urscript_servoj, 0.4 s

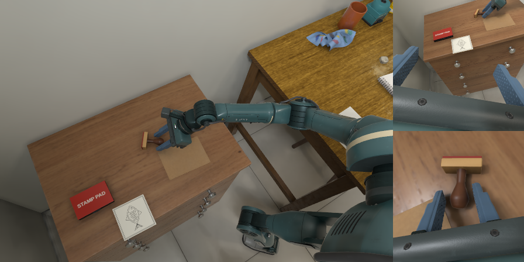R joints 23 37 -25 90 -133 54 -8, 579 -257 19, 61 30 -73, 45 -90 1, 40. L joints 1 34 29 141 86 -85 138, 368 226 278, 58 -69 -43, -81 -44 -39, 110. Torso joints 340. Camera 420 73 846, 5 -44 -90, -97 -25 6
servoj([0.4002, 0.6459, -0.4397, 1.5743, -2.3214, 0.9444, -0.1363]) # right
rq_move(162) # right
servoj([0.0171, 0.5992, 0.5075, 2.4572, 1.5075, -1.4793, 2.4002]) # left
rq_move(0) # left
set_torso([0.340])

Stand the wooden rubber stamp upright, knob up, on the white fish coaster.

rq_move(215) # right
